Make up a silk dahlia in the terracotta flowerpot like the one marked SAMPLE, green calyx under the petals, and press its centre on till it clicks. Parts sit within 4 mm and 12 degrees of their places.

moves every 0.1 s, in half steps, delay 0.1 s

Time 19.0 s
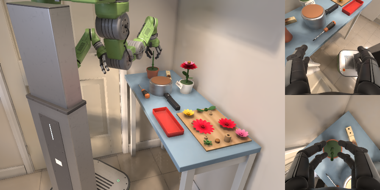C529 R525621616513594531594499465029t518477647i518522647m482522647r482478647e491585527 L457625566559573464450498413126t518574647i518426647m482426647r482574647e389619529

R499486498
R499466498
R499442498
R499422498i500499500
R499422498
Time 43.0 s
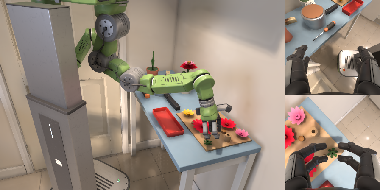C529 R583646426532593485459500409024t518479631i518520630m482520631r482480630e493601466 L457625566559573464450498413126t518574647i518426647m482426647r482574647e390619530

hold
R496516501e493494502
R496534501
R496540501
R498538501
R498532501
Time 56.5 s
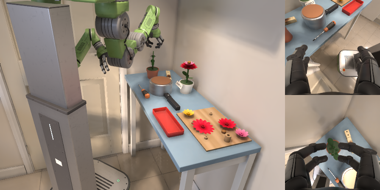C529 R525605616509594533594502466025t518479630i518521631m482521630r482480631e493574528 L457625566559573464450498413126t518574647i518426647m482426647r482574647e389618529

hold
hold
R515496481500504500500
R532494463500508502500
R550494440498516501500
R564492425498526501500e518506468
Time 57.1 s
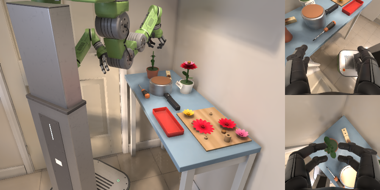C529 R529604611510594533593503462025t518479630i518521631m482521630r482480631e494574526 L457625566559573464450498413126t518574647i518426647m482426647r482574647e389618529

R570494417497530503500e521508466
R571496415495528503500e521506464
R569494412495526503500
R566494409495528503500
R562496408496528501500
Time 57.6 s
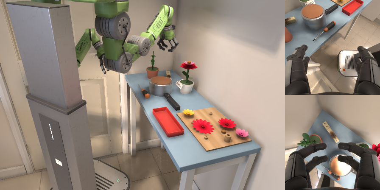C529 R548602589515595527580504440025t518479630i518521631m482521630r482480631e498576515 L457625566559573464450498413126t518574647i518426647m482426647r482574647e389618529

R561496406496528501500e516508463
R555496403497526503500e515512465
R553496402497526503500e517516465 Le501500502
R550498399497528503500e513512466
R546500398497528503500e509508465
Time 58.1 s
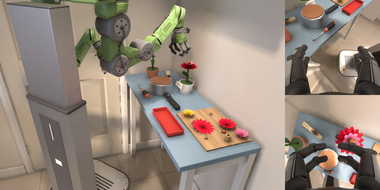C529 R564602563519596521563505422025t518479630i518521631m482521630r482480631e502578504 L457625566559573464450498413126t518574647i518426647m482426647r482574647e389618529

R544500398497530503500e513510466 L498500500500500500500e501498502
R544502400497530503500e512508468
R541508401497526503500e510508468 Le500498500
R537518400497524503500e504510466
R531532403497524503500 L499498498
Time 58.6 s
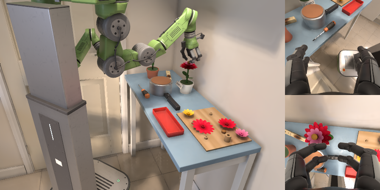C529 R576603536520597515540506409025t518479630i518521631m482521630r482480631e505581495 L457626566559573464450498413126t518574647i518426647m482426647r482574647e389618529

R524546405497524503500
R520552406498524501500
R518554405500524502500
R516554405500526502500
R514554404499526504500
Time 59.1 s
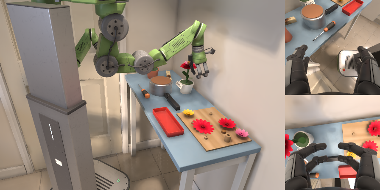C529 R582616510520597510519506402025t518479630i518521631m482521630r482480631e503587485 L457625566559573464450498413126t518574647i518426647m482426647r482574647e389618529

R512552404499526504500
R510554403500526502500
R505554404500526502500
R504552404500524502500
R502554403500522502500
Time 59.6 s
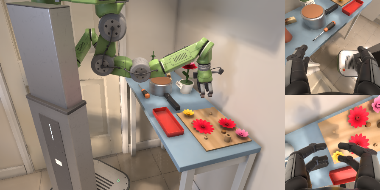C529 R585631485518598506495507400025t518479630i518521631m482521630r482480631e501594477 L458625566559573464450498413126t518574647i518426647m482426647r482574647e389618529

R500554403500520502500
R497552406500518502500
R497548415498516500500
R496536433498514500500
R497524454500510500500
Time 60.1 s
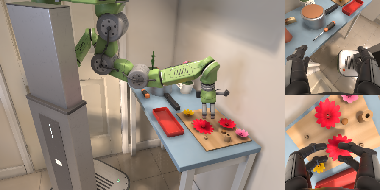C529 R585646460517599503477507403025t518479630i518521631m482521630r482480631e500599471 L458625566559573464450498413126t518574647i518426647m482426647r482574647e389618529

R496512474
hold
hold
hold
hold
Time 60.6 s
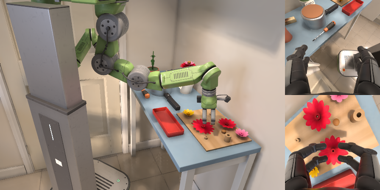C529 R585648456517599503474507404025t518479630i518521631m482521630r482480631e500600469 L458625566559573464450498413126t518574647i518426647m482426647r482574647e389618529

hold
hold
hold
R498498501
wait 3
R496518499e496496501 Le499488496
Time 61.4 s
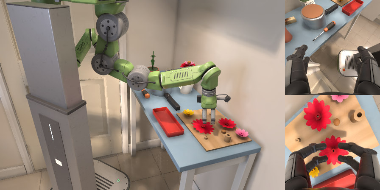C529 R585648456517599502475507404025t518479630i518521631m482521630r482480631e500600469 L458625566559573464450498413126t518574647i518426647m482426647r482574647e389618529

R496536501e493502502
R496542501e493514502 Le499494498
R496540501
R498530500
R498520500
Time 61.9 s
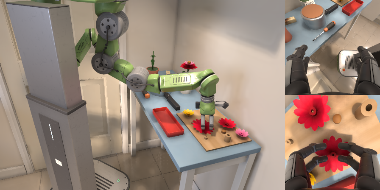C529 R585658456516599503474507404025t518479630i518521631m482521630r482480631e499602470 L458625566559573464450498413126t518574647i518426647m482426647r482574647e389616528

R498508500
hold
hold
Rt500506500i500495500m500495500r500505500
hold
Ri500495500
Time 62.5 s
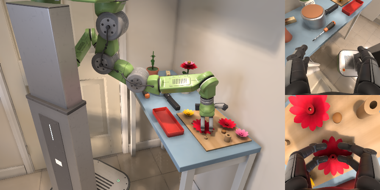C529 R585659456517599503475507404021t518482631i518519631m482519630r482482630e499603470 L457625566559573464450498413126t518574647i518426647m482426647r482574647e389616528

Rt500503500i500495500m500496500r500504500
R498500500t500502500i500495500m500496500r500504500
Rt500502500i500495500m500500501r500504501
Rt500503500i500495500r500499501
Rt500504500i500495500r500499500
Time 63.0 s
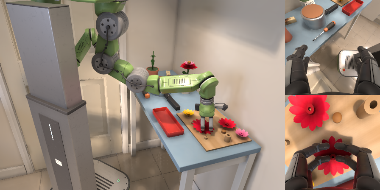C529 R585659456517599503475507404008t518487631i518511631m482515631r482487631e499603470 L457625566559573464450498413126t518574647i518426647m482426647r482574647e389616528

Rt500504500i500495500m500501500
Rt500504500i500495500
Rt500504500i500496500
Rt500504500
Rt500504500
Rt500500499i500497498m500498500r500502500
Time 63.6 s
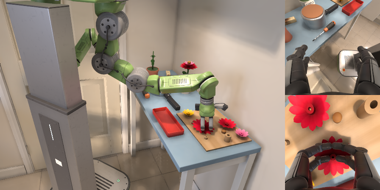C529 R585659456517599503475507404000t518492631i518506631m482515630r482486630e499603470 L457625566559573464450498413126t518574647i518426647m482426647r482574647e389616528

Rt500500498i500496497m500497499r500503499
Rt500501498i500494497m500496499r500504499
R498498500
R498496500i500496498
R498494500
R498494500
R498490500
R498482500
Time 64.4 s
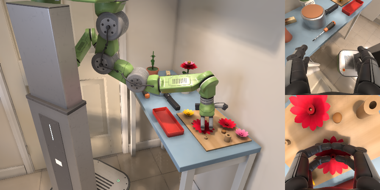C529 R585658456517599503475507404000t518492631i518504631m482515630r482487630e499603470 L458625566559573464450498413126t518574647i518426647m482426647r482574647e389616528

R498472500t500502499
R499458498i500497498
R496452499
R496456499t500501499
R498468500
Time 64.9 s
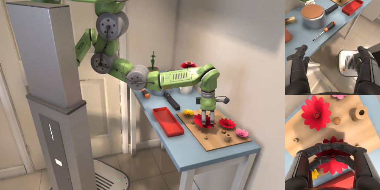C529 R585650456517598502475507404000t518492631i518505631m482514630r482487630e499600470 L458625566559573464450498413126t518574647i518426647m482426647r482574647e389616528

hold
hold
hold
hold
R497486520500494500500
R498474543498488500500i500498498
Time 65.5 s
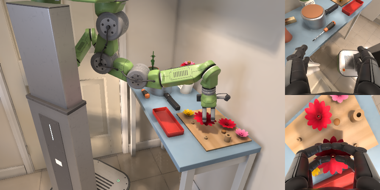C529 R585647456517599503474507404000t518492631i518504631m482514630r482487630e500598470 L458625566559573464450498413126t518574647i518426647m482426647r482574647e389616528

R500460566498482500500
R500450582498476500500
R497444592499474498500t500501499
R496444596500474498500
R495444596500474500500e511478523
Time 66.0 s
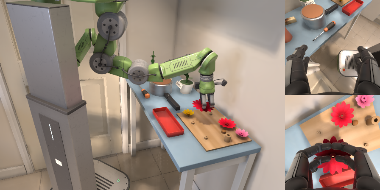C529 R585636474518598503492505400000t518492630i518505630m482514630r482487630e500594474 L458625566559573464450498413126t518574647i518426647m482426647r482574647e389616528

R493444593500474500500e510478525
R491442593500474498500e512476526
R487442594500474498500e514476528
R485444593500474500500e515478531 Le502504500
R482444595500474500500e517476531
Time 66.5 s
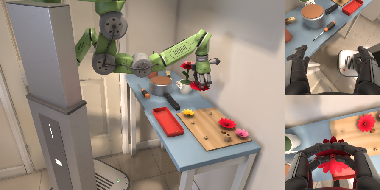C529 R584622500518598506516504401000t518492630i518505630m482514630r482487630e502588481 L458625566559573464450498413126t518574647i518426647m482426647r482574647e389615528

R480444594500476498500
R479442594500476498500
R475446591500476498500
R473448590500476498500
R466460595502476499500
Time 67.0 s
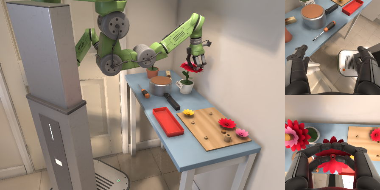C529 R579607526518598509538502408000t518492630i518505630m482514630r482487630e505580490 L458625566559573464450498413126t518574647i518426647m482426647r482574647e389616528

R460474595502476499500e500484539
R457488596500474498500e498494541
R454492600500472498500e496498542
R453496597500472498500
R451498597502472499500
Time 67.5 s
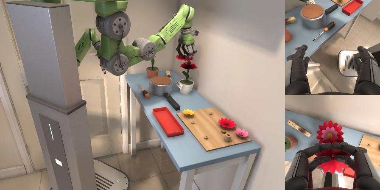C529 R569601552516598513559501419000t518492630i518505630m482514630r482487630e505575501 L457625566559573464450498413126t518574647i518426647m482426647r482574647e389616528

R449498596502474499500
R446498594502474499500
R442498593503474497500
R440498590503474497500
R437498587502474499500
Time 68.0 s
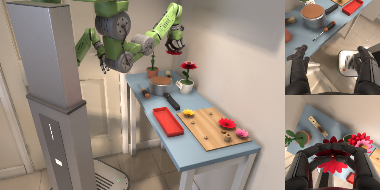C529 R555601579514597517577500436000t518492630i518505630m482514630r482487630e503573514 L457625566559573464450498413126t518574647i518426647m482426647r482574647e389616528

R433498586502474499500
R430498583502478499500
R428498583502480499500
R428498581502482499500
R430502575502482499500e478496546 Le501498502
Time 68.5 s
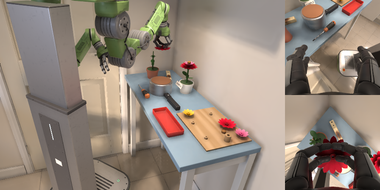C529 R535601605511597521590499456000t518492630i518505630m482514630r482487630e497569529 L457625566559573464450498413126t518574647i518426647m482426647r482574647e389616528

R442514558502486499500
R461528540502490499500
R481534518
R495528503
R501516496i500497499
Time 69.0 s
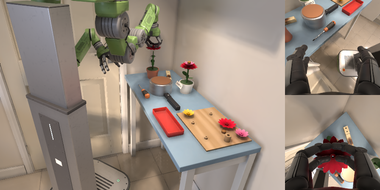C529 R524607617510597522594498465000t518492630i518505630m482514630r482487630e493572534 L457626566559573464450498413126t518574647i518426647m482426647r482574647e389616528

hold
hold
hold
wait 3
R499498496
hold
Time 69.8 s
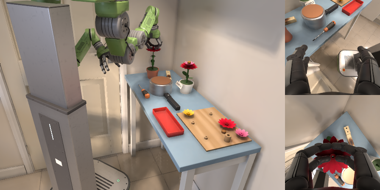C529 R525608617510597523594498465000t518491630i518504630m482514630r482487630e493572534 L457625566559573464450498413126t518574647i518426647m482426647r482574647e389616528

R501500496
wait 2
R499498498
hold
R498500500498500501500
R498502500495500503500
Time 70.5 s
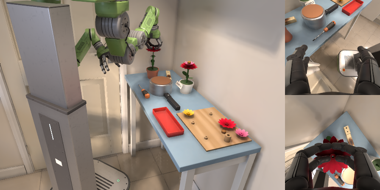C529 R525608617510597523594498465000t518491630i518504630m482514630r482487630e493573534 L457625566559573464450498413126t518574647i518426647m482426647r482574647e389616528

R499502498495500503500i500498498
R500500498
hold
Ri500498499
hold
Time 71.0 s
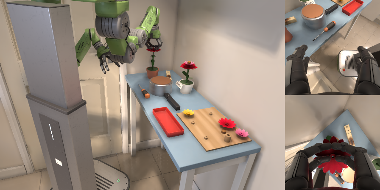C529 R525609617508598520594499465000t518491630i518505630m482514630r482487630e494571535 L457625566559573464450498413126t518574647i518426647m482426647r482574647e389616528

hold
R499500498
R499504498
R499506498
R499508498
R499508498
hold
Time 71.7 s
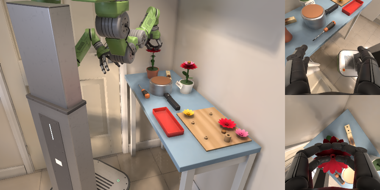C529 R525610617508598520594499465000t518491630i518505630m482514630r482487630e494572535 L457625566559573464450498413126t518574647i518426647m482426647r482574647e389616528

hold
hold
R501512496
R501528496
R500530498
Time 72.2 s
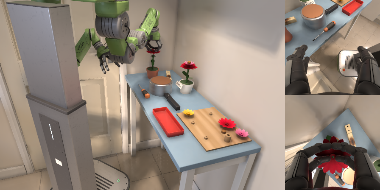C529 R525613617508598520594499465000t518491630i518505630m482514630r482487630e494573535 L457625566559573464450498413126t518574647i518426647m482426647r482574647e389616528

R500520498
R499512498t500502499i500497499
hold
hold
hold
Rt500500499i500499499m500498499r500502499
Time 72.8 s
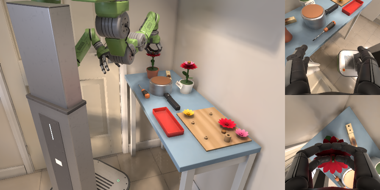C529 R525617617508598520594499465000t518492630i518504630m482514630r482487630e494575534 L457625566559573464450498413126t518574647i518426647m482426647r482574647e389616528

Rt500495500i500506500m500501500r500498500
Rt500489500i500514500m500504500r500494500
Rt500488501i500516500m500506500r500493500
Rt500492500
Rt500497500i500506500
hold
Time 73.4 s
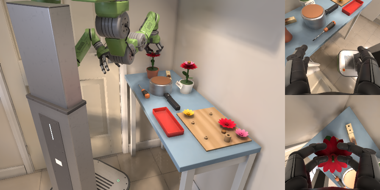C529 R525617617508598520594499465024t518479630i518520630m482520630r482481630e494575534 L457625566559573464450498413126t518574647i518426647m482426647r482574647e389616528

Rt500501500
R500492498
R500480498i500499500
R499466498
R499456496
R499452498
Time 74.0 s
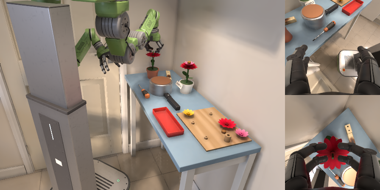C529 R525613617508598520594499465024t518480630i518520630m482520630r482480630e494573534 L457625566559573464450498413126t518574647i518426647m482426647r482574647e389616528

R499458498
R499472498
hold
hold
hold
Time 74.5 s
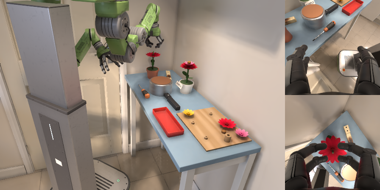C529 R525605617508598520594499465023t518480630i518520630m482520630r482480630e494568535 L457625566559573464450498413126t518574647i518426647m482426647r482574647e389616528

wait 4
R513496483500502500500
R530492464502504500500e513514481 Le501498502
R548490442502512500500e517518465
R560492426502520499500e519516455
R566492418502522499500e518514451
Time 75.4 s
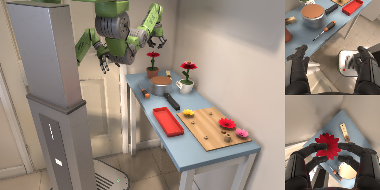C529 R530604610509597520592499461023t518480630i518520630m482520630r482480630e496571531 L457625566559573464450498413126t518574647i518426647m482426647r482574647e389616528

R567494416500522500500e520516453 Le502506507
R567496416500522498500
R564496417500522498500
R565494415500520498500
R563494413500520500500
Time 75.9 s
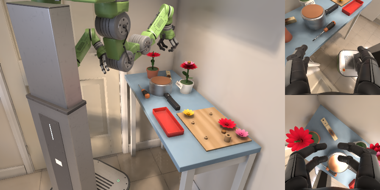C529 R550603586515597520581500442023t518480630i518520630m482520630r482480630e501575515 L457625566559573464450498413126t518574647i518426647m482426647r482574647e389616528

R562494410500520498500
R559494412500520498500
R557496411500520498500
R555498411500520498500
R553498410500522498500
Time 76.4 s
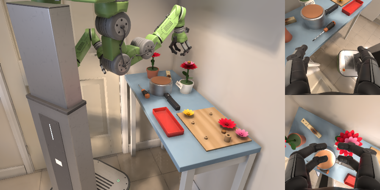C529 R565602565519596519570500429023t518480630i518520630m482520630r482480630e503576505 L457625566559573464450498413126t518574647i518426647m482426647r482574647e389616528

R554498408500522498500
R554500408500522498500
R553504410501522496500
R549516411501518496500
R547530413500516498500
